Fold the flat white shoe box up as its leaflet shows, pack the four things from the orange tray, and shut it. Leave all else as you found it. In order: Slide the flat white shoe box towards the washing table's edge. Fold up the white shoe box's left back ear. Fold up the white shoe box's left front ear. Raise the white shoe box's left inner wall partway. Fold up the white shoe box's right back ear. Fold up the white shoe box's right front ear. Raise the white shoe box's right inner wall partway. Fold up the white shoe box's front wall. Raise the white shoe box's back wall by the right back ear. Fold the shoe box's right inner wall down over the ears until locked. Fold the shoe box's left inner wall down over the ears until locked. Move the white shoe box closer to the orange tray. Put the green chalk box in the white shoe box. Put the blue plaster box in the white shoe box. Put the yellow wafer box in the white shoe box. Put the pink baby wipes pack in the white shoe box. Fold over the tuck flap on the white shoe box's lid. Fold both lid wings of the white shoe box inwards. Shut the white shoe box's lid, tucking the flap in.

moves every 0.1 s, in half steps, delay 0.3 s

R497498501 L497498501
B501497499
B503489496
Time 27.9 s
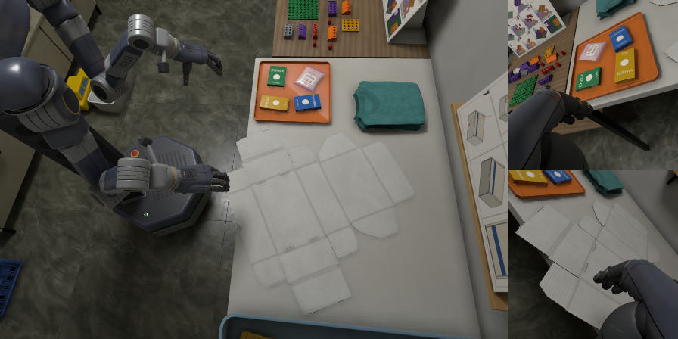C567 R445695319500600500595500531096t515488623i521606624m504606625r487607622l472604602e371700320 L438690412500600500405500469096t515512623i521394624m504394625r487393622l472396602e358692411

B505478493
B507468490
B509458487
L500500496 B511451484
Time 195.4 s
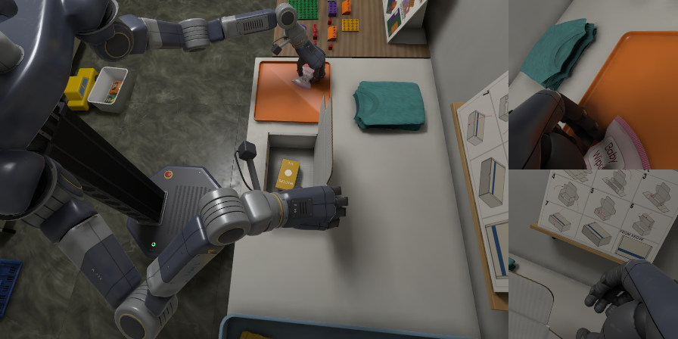C567 R518646293530589534595471491026t515526624i521567625m504567625r487568622l473570609e429658240 L530721431502600500418501557037t515491625i522441627m504437625r487448622l472451609e433675441

Li500509498m500505500
Lm500505500
Lm500505500
Lm500505500
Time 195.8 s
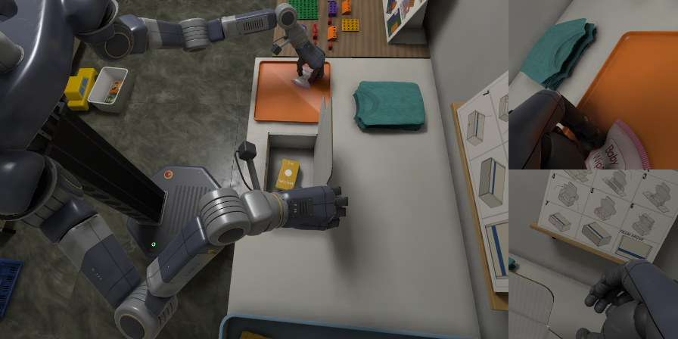C567 R518646293530589534595471491026t515526624i521567625m504567625r487568622l473570609e429658240 L530721431501600500418501557030t515491625i522448626m504443626r488452622l472451609e433675441

Lm500505500
Lm500505500
Lt501481498i500502499m500500499
Lt501474497i499506498m500501499
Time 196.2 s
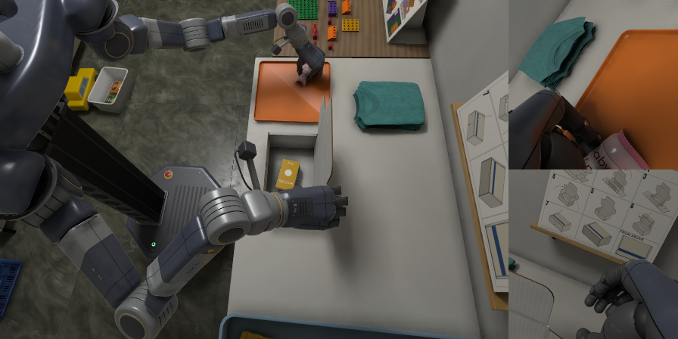C567 R518646293530589534595471491026t515526624i521567625m504567625r487568622l473570609e429658240 L530722431501600501418500557023t515489625i521454624m505450625r487453622l472451609e433675441

Lt502469495i499507497m500502498
Lm500504499
Lt501483496m500504499
hold
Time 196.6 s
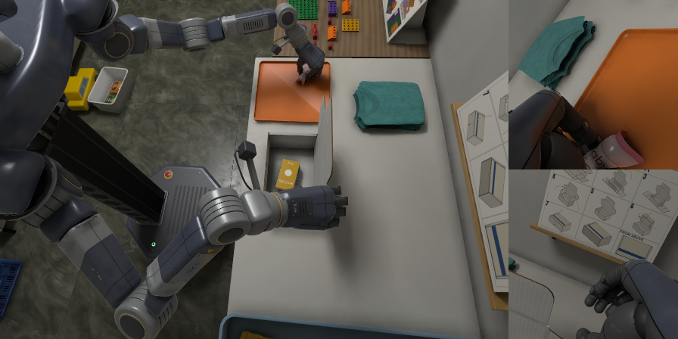C567 R518646293530589534595471491026t515526624i521567625m504567625r487568622l473570609e429658240 L529722432500600501418500557003t515473623i521457623m504453624r487453621l472451609e433675442

Lm500503499
Lt501484496
hold
hold
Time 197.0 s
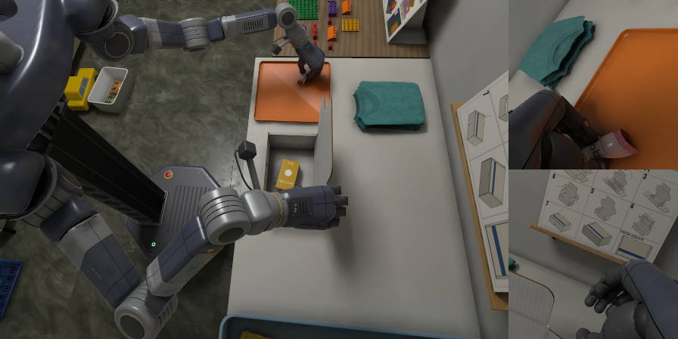C567 R518646293530589534595471491026t515526624i521567625m504567625r487568622l473570609e429658240 L529722432500600501418500557000t515470623i521455624m504455624r487453621l472451609e433675441

hold
hold
hold
hold
hold
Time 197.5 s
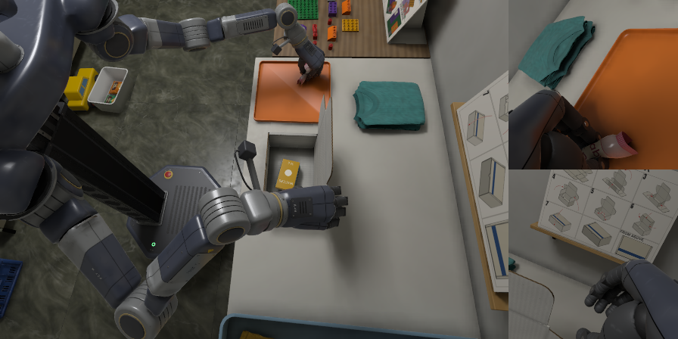C567 R518646293530589534595471491026t515526624i521567625m504567625r487568622l473570609e429658240 L529722432500600501418500557000t515470624i521455624m504456624r487453621l472451609e433675441

hold
hold
hold
hold
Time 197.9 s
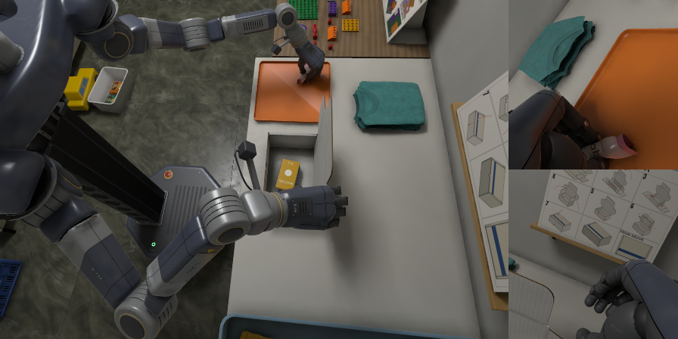C567 R518646293530589534595471491026t515526624i521567625m504567625r487568622l473570609e429658240 L529722432500600501418500557000t515470624i521455624m504456624r487453621l472451609e433675441

hold
hold
hold
hold
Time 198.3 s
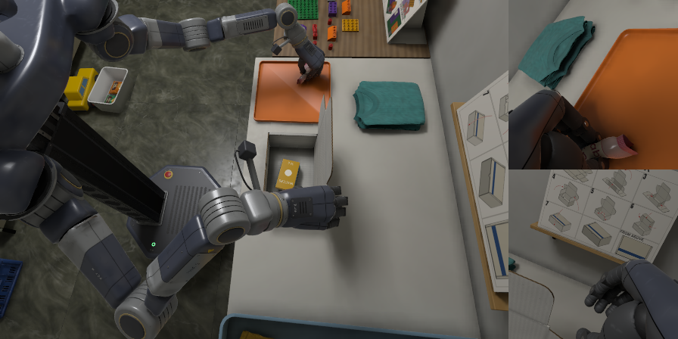C567 R518646293530589534595471491026t515526624i521567625m504567625r487568622l473570609e429658240 L529722432500600501418500557000t515470624i521455624m504456624r487453621l472451609e433675441

L498498499
L498460499
L497418496
L488398483
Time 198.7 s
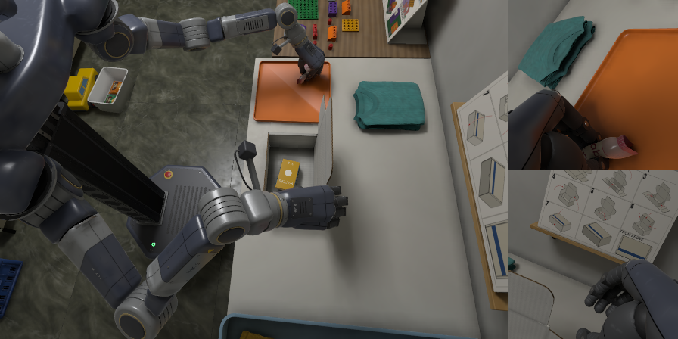C567 R518646293530589534595471491026t515526624i521567625m504567625r487568622l473570609e429658240 L529722432500600501418500557000t515470624i521455624m504456624r487453621l472451609e433675441

L476406468500498500500
L465430444500494500500t502484495e487498512
L455454426500490500500
L448470416499490502500
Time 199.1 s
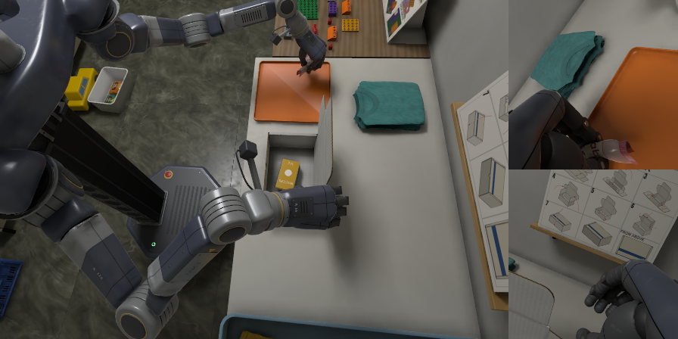C567 R518646294530589534595471491026t515526624i521567625m504567625r487568622l473570609e429658240 L528705429501600501418500557000t515470624i521455624m504455624r487453621l472451609e432672445

L447478415499490502500
L448482411500492500500
L452482409500492500500e498516486
L458484405499490502500e511510483
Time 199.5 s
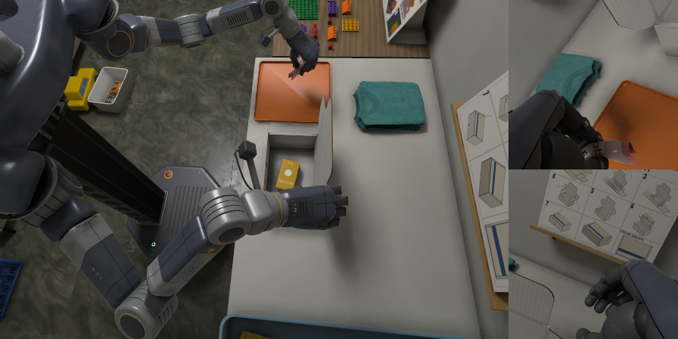C567 R518646293530589534595471491026t515526624i521567625m504567625r487568622l473570609e429658240 L517695411501600501413500550000t514469624i521454624m504455624r487453621l472451609e428676444

L466488402499490502500e522506475
L474492400500492500500e531502469
L481494399500492500500e540498464
L490498399499492502500e548494459
